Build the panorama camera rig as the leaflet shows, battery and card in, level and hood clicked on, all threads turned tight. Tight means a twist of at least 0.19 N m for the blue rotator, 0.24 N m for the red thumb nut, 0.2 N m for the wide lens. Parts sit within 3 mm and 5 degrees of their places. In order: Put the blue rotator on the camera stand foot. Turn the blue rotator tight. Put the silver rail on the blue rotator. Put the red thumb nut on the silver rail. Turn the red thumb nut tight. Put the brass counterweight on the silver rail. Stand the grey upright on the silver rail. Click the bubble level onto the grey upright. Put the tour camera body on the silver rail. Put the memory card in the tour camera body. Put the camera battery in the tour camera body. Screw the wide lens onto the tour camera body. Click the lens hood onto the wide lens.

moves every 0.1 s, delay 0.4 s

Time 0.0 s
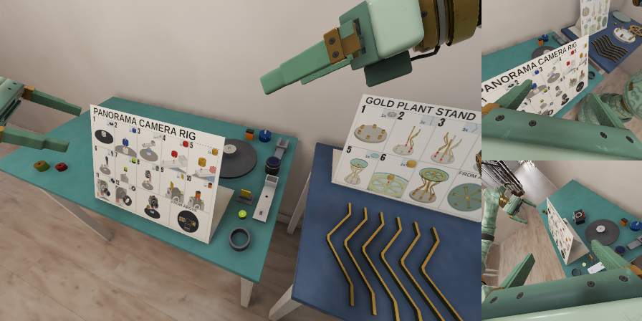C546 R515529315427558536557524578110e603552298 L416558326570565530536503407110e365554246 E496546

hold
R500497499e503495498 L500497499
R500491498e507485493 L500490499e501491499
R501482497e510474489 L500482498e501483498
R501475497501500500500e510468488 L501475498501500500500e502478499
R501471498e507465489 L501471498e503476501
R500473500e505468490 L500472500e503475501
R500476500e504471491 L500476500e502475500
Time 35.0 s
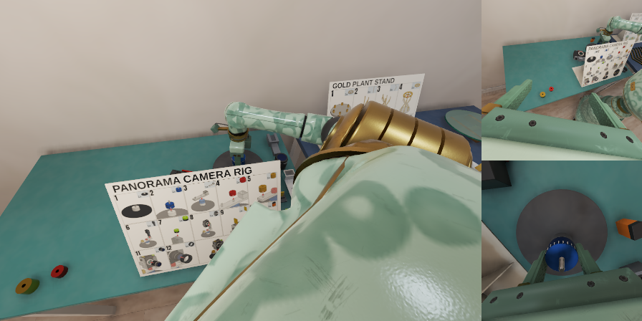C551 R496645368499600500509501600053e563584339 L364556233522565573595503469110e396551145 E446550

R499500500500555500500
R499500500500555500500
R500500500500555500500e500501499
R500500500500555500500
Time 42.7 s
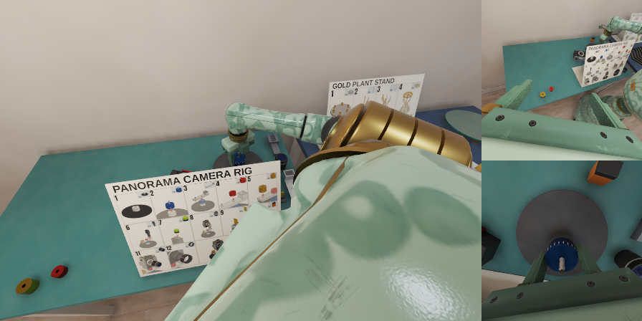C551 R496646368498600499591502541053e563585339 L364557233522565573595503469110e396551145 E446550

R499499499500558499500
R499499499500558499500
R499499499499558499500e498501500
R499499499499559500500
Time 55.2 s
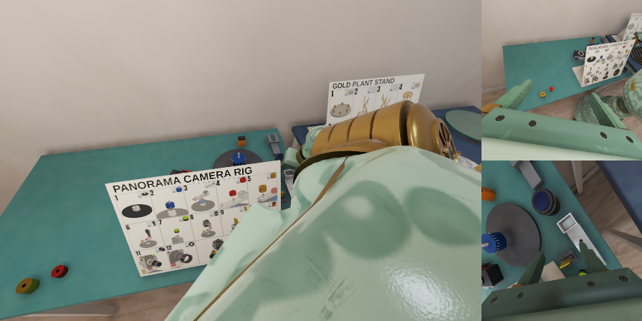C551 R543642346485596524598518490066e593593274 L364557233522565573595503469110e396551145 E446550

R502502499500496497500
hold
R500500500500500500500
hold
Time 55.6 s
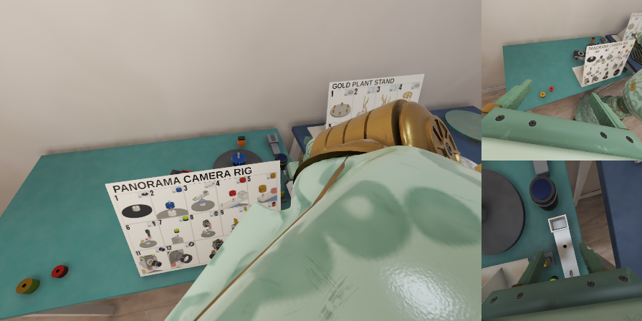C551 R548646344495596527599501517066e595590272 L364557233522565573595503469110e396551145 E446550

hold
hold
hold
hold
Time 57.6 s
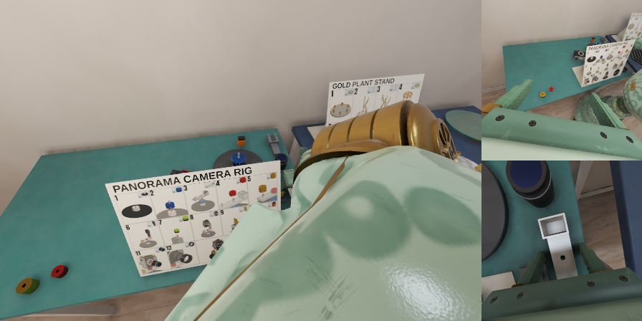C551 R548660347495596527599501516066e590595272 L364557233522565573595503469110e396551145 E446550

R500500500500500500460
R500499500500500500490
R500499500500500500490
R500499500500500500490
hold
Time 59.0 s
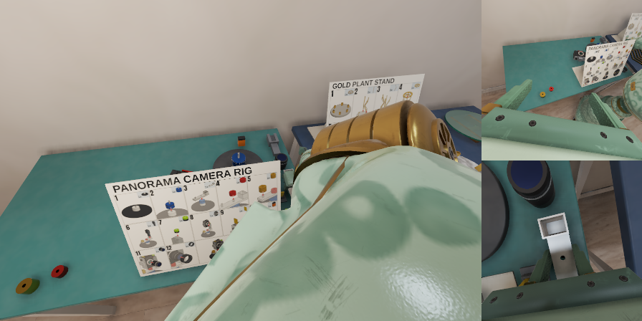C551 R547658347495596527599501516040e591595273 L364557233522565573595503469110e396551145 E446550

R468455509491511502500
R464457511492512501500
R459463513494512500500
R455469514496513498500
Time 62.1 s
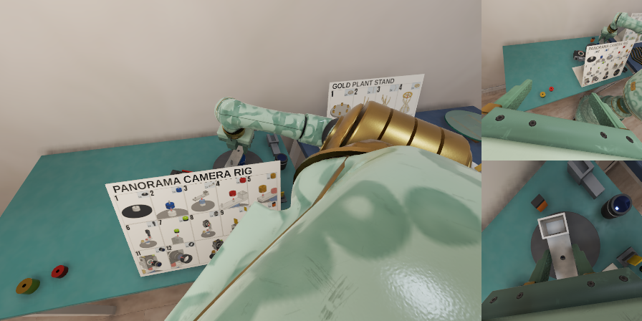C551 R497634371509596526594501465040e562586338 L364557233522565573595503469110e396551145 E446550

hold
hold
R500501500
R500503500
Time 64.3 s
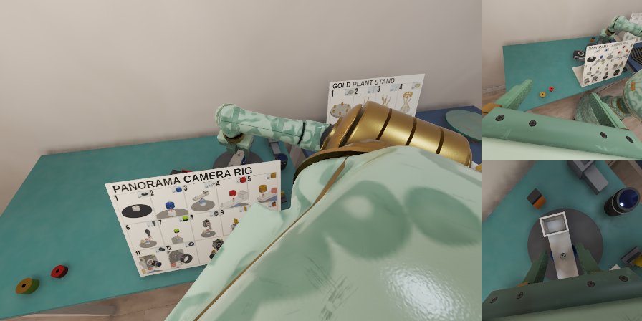C551 R495635370509597525593501462054e561588337 L364556233522565573595503469110e396551145 E446550

R452477481491532509500
R450479480491532507500
R449479479492532506500e454491509
R449480480493532504500e454490506
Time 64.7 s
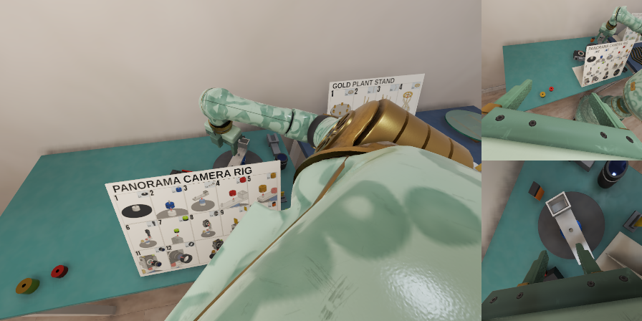C551 R481624363504599514575506434054e549585344 L364557233522565573595503469110e396551145 E446550

R450480480494532503500e454487504
R450481480495533502500e453485502
R450482480496535501500e452483499
R450483481498538500500e452482496
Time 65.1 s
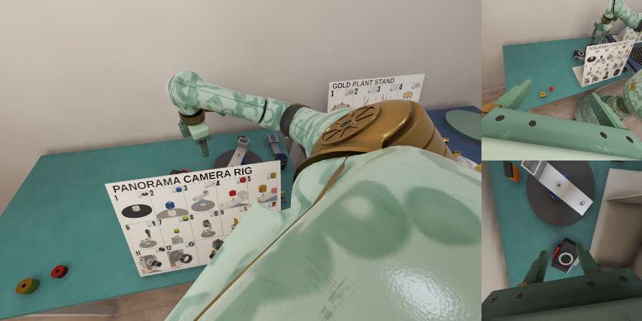C551 R461615355500600501537501407054e531581348 L364557233522565573595503469110e396551145 E446550

R450484482500540499500e452481492
R455489485502539498500e455482489
R461493488503536499500e462485487
R472496492504528500500
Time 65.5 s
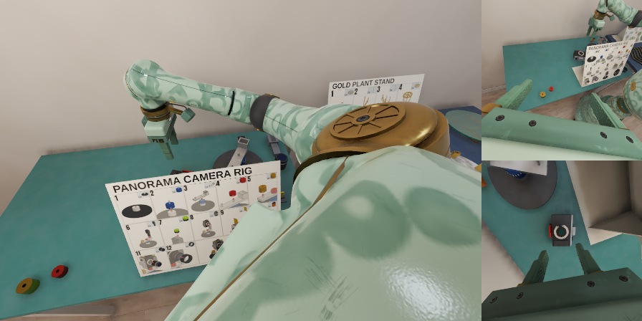C551 R440608347499600495488495401054e511573348 L364557233522565573595503469110e396551145 E446550

R483499495503518500500
R493501498501509500500
R498500500
hold
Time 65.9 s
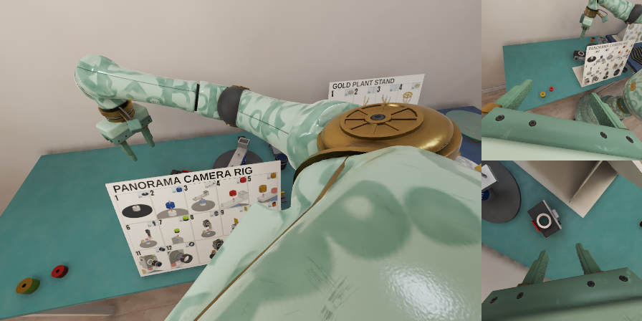C551 R424604341500600499442499419054e495567343 L364557233522565573595503469110e396551145 E446550

hold
hold
B501505502
B501513504
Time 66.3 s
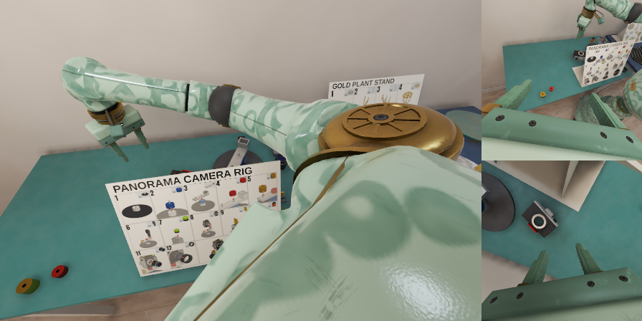C551 R422604341500600500435500424054e493566342 L364557233522565573595503469110e396551145 E446550

B502523506
R498499497501500500500 B503532509
B503541512
B503547513
B504552514
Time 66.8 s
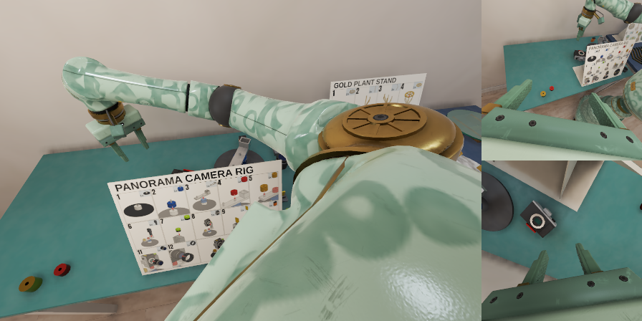C551 R422604341500600499435499424054e491566340 L364557233522565573595503469110e395551143 E446550

B504556516
B504558517
B504557517
R501499499 B504555516
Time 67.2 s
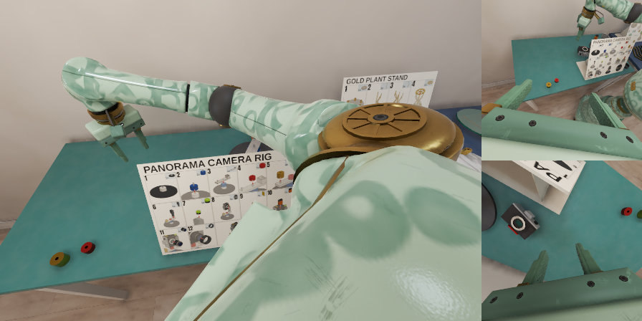C551 R421604341500600500435500424054e490566340 L364557233522565573595503469110e395551142 E446550

B504552514
B504546513
B503539511
B502531509
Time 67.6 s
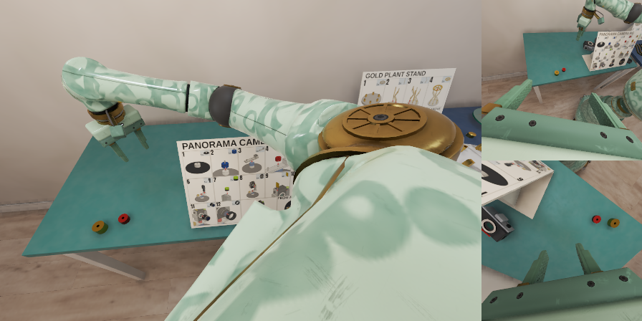C551 R422604341500600500435500424054e490566340 L364557233522565573595503469110e395551142 E446550

B502521506
B501511503
hold
hold
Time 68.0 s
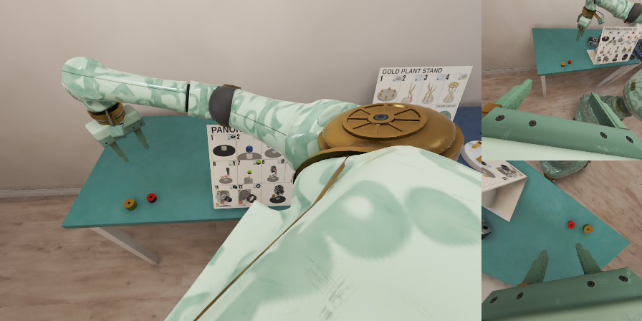C551 R422604341500600500435500424054e492566341 L364557233522565573595503469110e396551144 E446550

hold
hold
hold
hold
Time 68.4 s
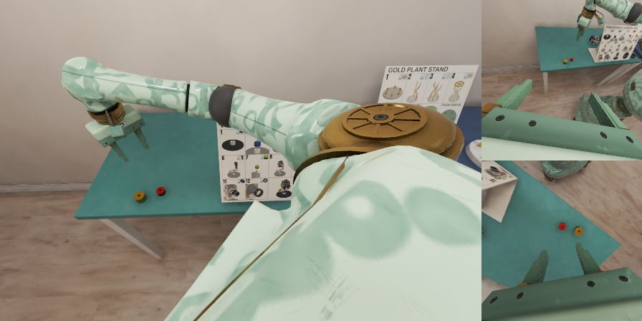C551 R422604341500600500435500424054e493566342 L364557233522565573595503469110e396551145 E446550

hold
hold
hold
R500506499
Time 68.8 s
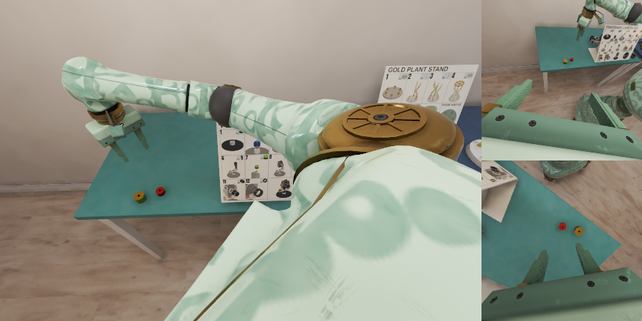C551 R422604341500600500435500424054e493566342 L364557233522565573595503469110e396551145 E446550

R500514499
R501527499
R501538499
R500546498
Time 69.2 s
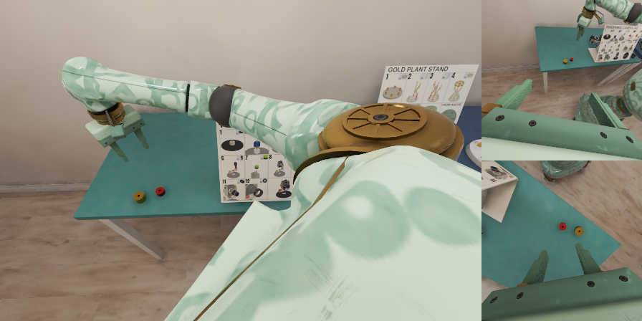C551 R422605341500600500435500424054e493566342 L364557233522565573595503469110e396551145 E446550

R500550497
R500553497
R500553497500499501503
R500549498
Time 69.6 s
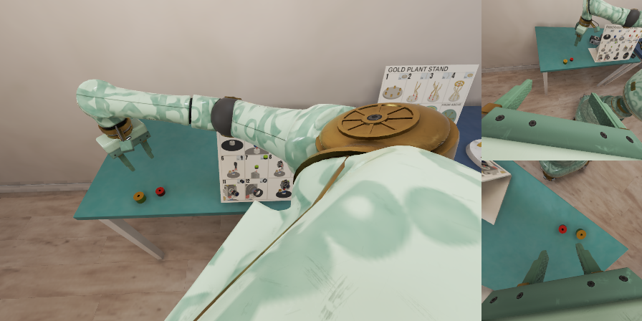C551 R421620341500600500435500424054e493574338 L364557233522565573595503469110e396551145 E446550

R500543498
R500532499
R500520499
R500510500
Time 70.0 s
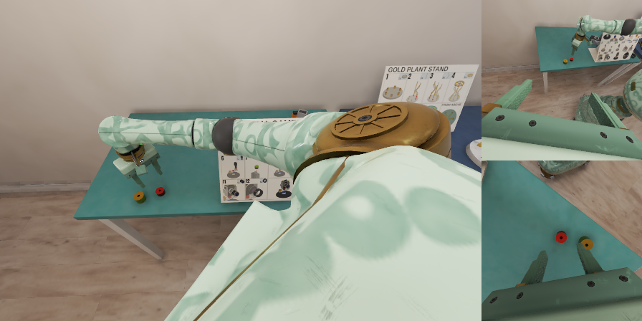C551 R421642340500600499436500423057e493583332 L364557233522565573595503469110e396551145 E446550

hold
hold
hold
hold
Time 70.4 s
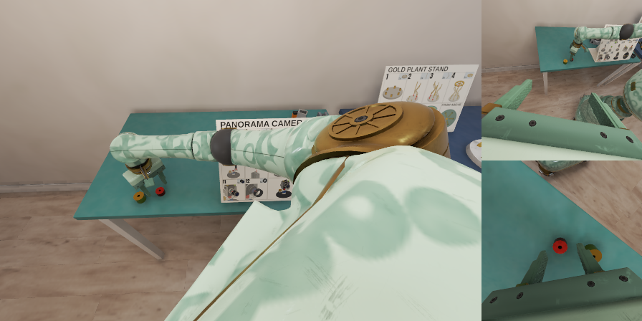C551 R421652339500600500436500423057e492586329 L364557233522565573595503469110e396551145 E446550

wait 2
R501503500
R502507501
R502512501
R501514502
R501512501
R501508500
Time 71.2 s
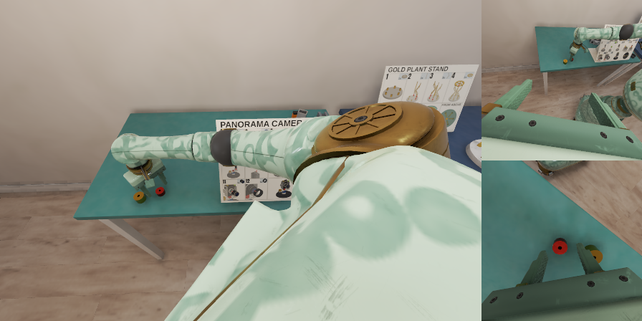C551 R421653340500600500436500424057e492587329 L364557233522565573595503469110e396551145 E446550

hold
hold
R500500500
R500500500501500500460
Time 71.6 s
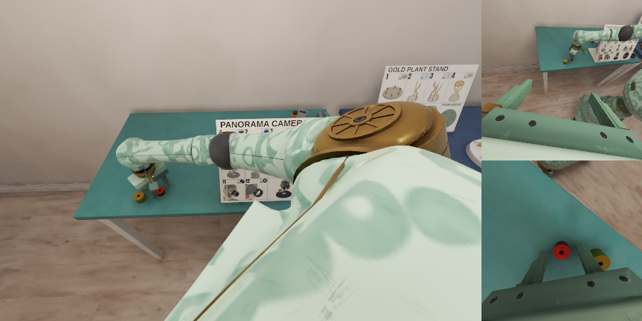C551 R421658340500600500436500424057e491587327 L364557233522565573595503469110e396551145 E446550

R500499500500500500460
R501499500500500500460
R501500500500500500490
R500500500500500500490
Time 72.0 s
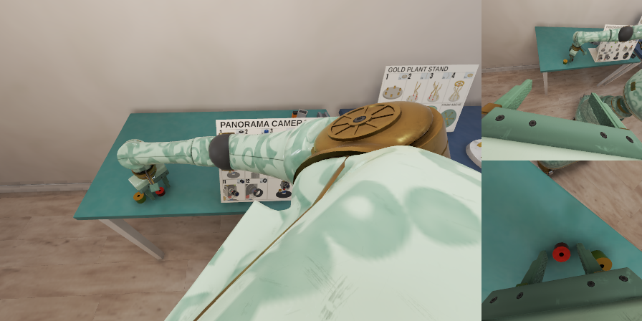C551 R421659340500600500436500424057e491588327 L364557233522565573595503469110e396551145 E446550

R500499500500500500490
hold
hold
hold
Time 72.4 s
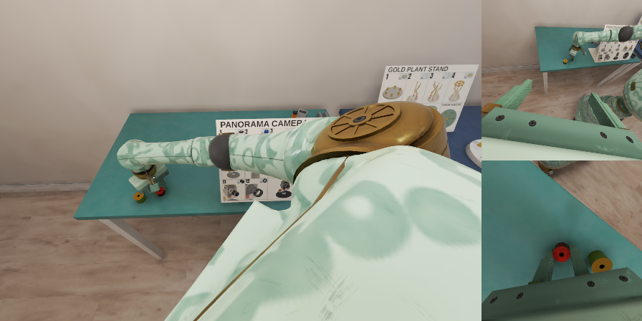C551 R421659340500600500436500424031e491588327 L364557233522565573595503469110e396551145 E446550

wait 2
R501495500
R502489501500499500500
R505478502499498500500
R510468504499498500500
R516460508498497499500
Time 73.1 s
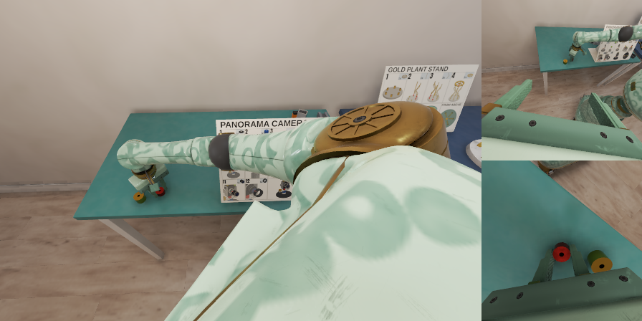C551 R421658340500600500436500424031e492587327 L364557233522565573595503469110e396551145 E446550

R520455510497495499500
R522451512496494499500
R524450513497494499500
R525450513497494499500
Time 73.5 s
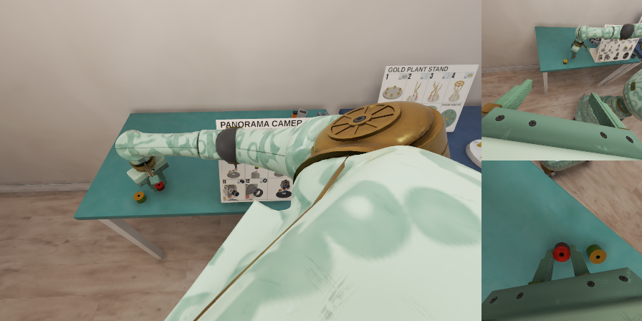C551 R425646342499600499438499421031e498586334 L364557233522565573595503469110e396551145 E446550

R526451513496494499500
R528453514496493499500
R530455516496492499500
R532456517496492499500
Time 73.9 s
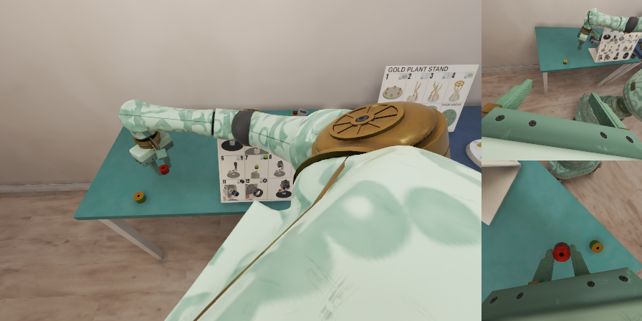C551 R435626347500600496445496416031e507579344 L364557233522565573595503469110e396551145 E446550

R533457517496492500500
R535458517497491500500
R536460518497491501500
R538463520497490501500
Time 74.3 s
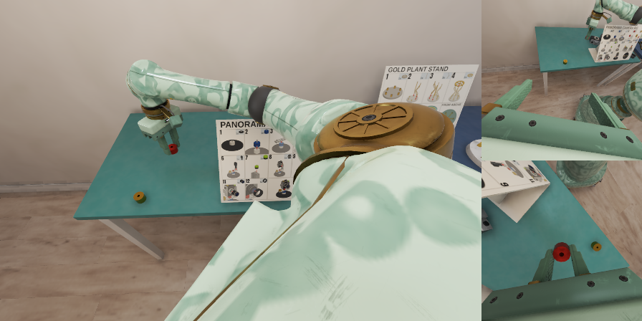C551 R447607353501600491455492411031e518568352 L364557233522565573595503469110e396551145 E446550

R540465521497490501500
R541467522498489501500e534472504
R543470522498489501500e536474501
R545475523498489501500e536478498
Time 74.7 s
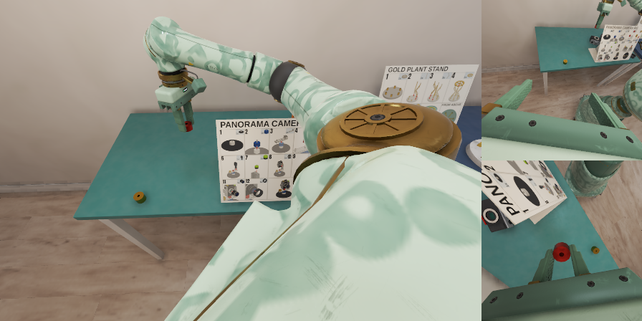C551 R462591361500599488467488406031e531557357 L364557233522565573595503469110e396551145 E446550

R546480524498488502500e535482496
R547485526499487502500
R548490526500487502500
R549497526501487502500
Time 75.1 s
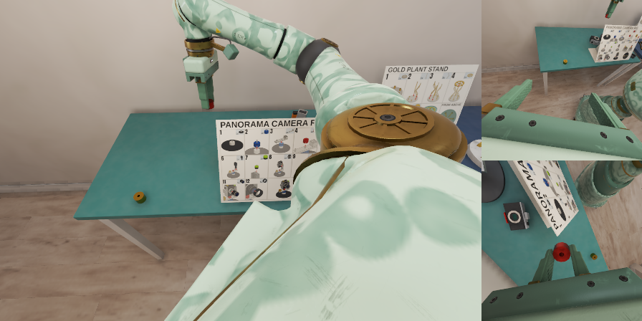C551 R479579370500599485483485403031e545547358 L364557233522565573595503469110e396551145 E446550

R549504525501486502500
R549510525501486502500
R548514525502486501500
R546519525503487501500
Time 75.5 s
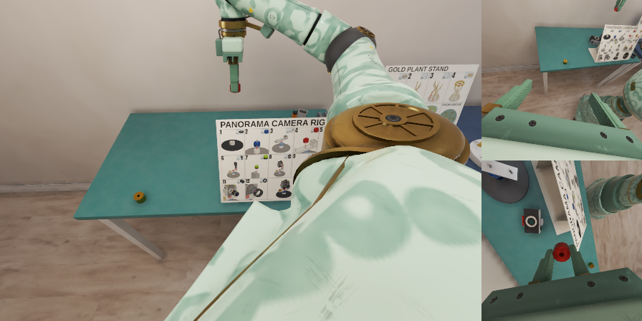C551 R499575381499599485502485401031e559543355 L364557233522565573595503469110e396551145 E446550

R544524524503486501500
R542528522503486502500
R541531521504487502500
R539534521504488501500
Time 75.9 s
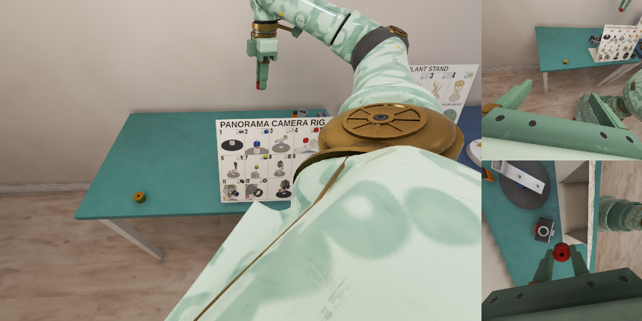C551 R518581392499599487522488403031e570541350 L364557233522565573595503469110e396551145 E446550

R537536520504488500500
R534540518503488500500
R532542517503489500500
R529544515503489500500
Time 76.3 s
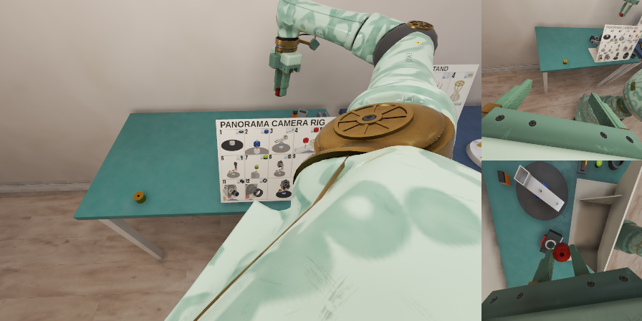C551 R535594401499600491540493409031e577539346 L364557233522565573595503469110e396551145 E446550

R527545514504490500500
R525544513504491500500
R522538512503492500500
R516528509502494500500
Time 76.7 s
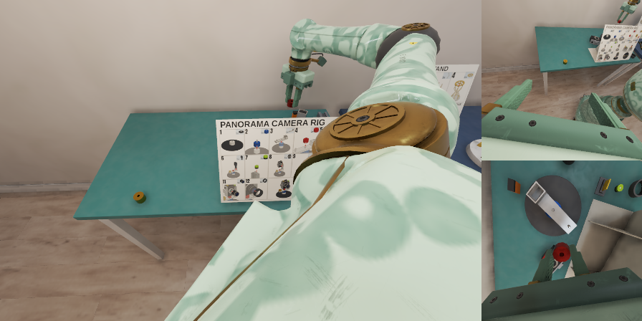C551 R549611409500600495554496416031e577540346 L364557233522565573595503469110e396551145 E446550

R510518505501496500500
R504509502501498500500
hold
hold
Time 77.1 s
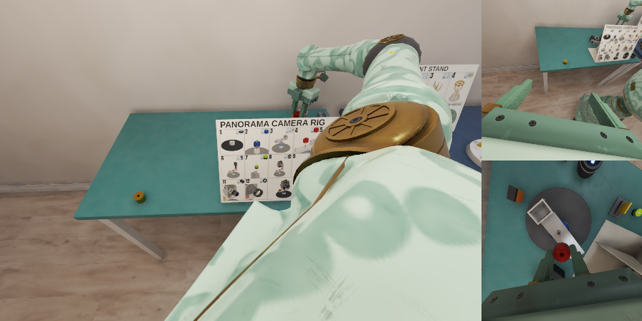C551 R558627414500600499563500422031e573546348 L364557233522565573595503469110e396551145 E446550

hold
hold
hold
hold
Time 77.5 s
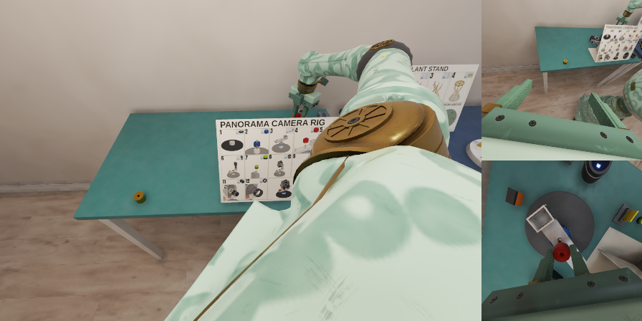C551 R559629415500600500564500424031e572547349 L364557233522565573595503469110e396551145 E446550

R504503504500500501500
R507505507501500502500
R506506506
R503505502
R501505500
R500505500
R500505500
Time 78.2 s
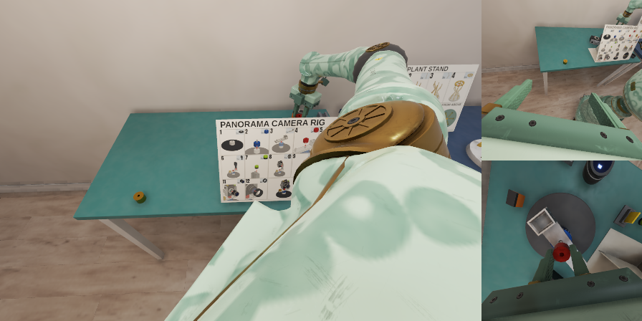C551 R561631417498600501564502423031e570549350 L364557233522565573595503469110e396551145 E446550

R500505500
R500505499
R500504499
R500502500
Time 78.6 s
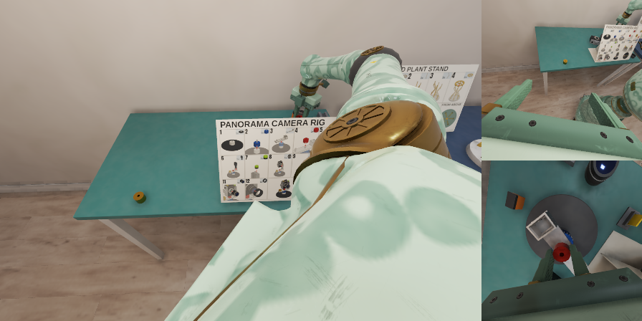C551 R561633417498600501564502423031e569551350 L364557233522565573595503469110e396551145 E446550

hold
hold
hold
R500501499499523500500
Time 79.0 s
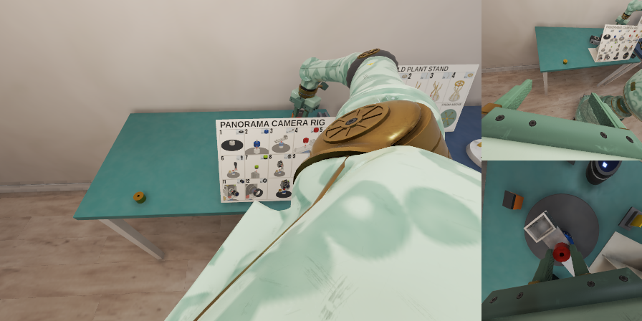C551 R561635417498600501564502423031e569551350 L364557233522565573595503469110e396551145 E446550

R500501499500545500500
R500501499500556500500
R500501499499557500500
R499501499499557500500
